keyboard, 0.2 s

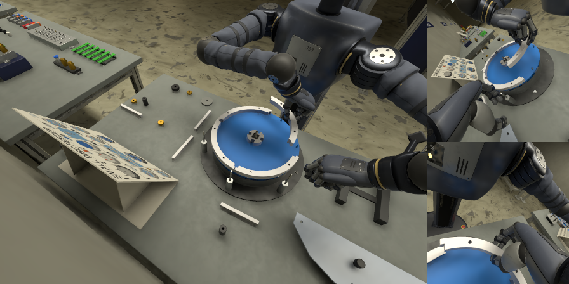R 277 474 471, -1 100 0, 99 1 10, 14, tips 14 32 124, 24 60 125, 6 61 125, -10 43 56, -22 42 51. L 296 468 225, 0 100 0, 80 0 -60, 32, tips 15 -23 124, 24 -70 125, 6 -70 125, -10 -40 66, -22 -40 59. Base. Camera 641, 1 80 60, 100 -1 0

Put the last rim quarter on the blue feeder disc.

R> d20 f21 s2 q5 x14
